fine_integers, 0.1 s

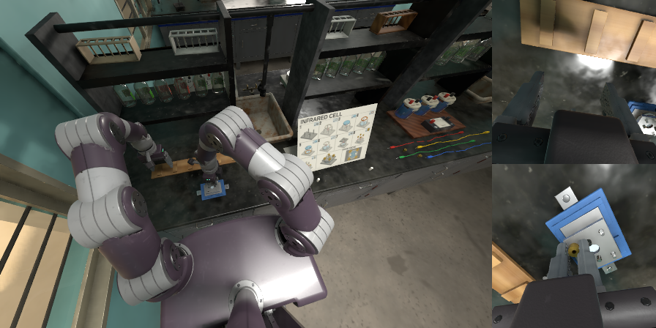R 399 45 55, 1 0 -100, -93 37 -1, 14. L 507 273 113, -1 0 -100, -1 -100 0, 75. Base. Camera 11 -15 778, 52 -13 -84, -24 -97 0
39915,4486,5503,-17611,25870,-36,1422,50712,27281,11305,31377,-112,-211,7456,0,0,0

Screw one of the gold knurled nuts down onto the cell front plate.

39857,4420,5417,-13379,28375,31,2922,50681,27261,11328,31383,-111,-205,7456,10,1,0
